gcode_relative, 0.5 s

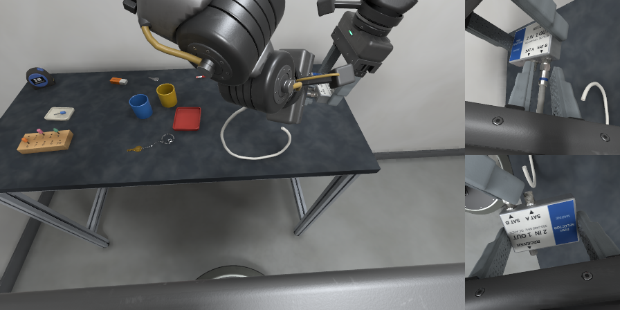R 490 -228 1044, 0 22 -98, 100 -1 0, 74. L 464 -175 1051, 54 -61 -58, -63 16 -76, 20. Camera 122 -5 1343, 57 -3 -82, -6 -100 0

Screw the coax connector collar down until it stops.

T1 G91 G1 X0.0 Y0.0 Z0.0 A0.0 B0.0 C0.0 S64.6
T2 G91 G1 X-12.0 Y16.2 Z14.6 A-0.9 B2.1 C0.5 S20.5
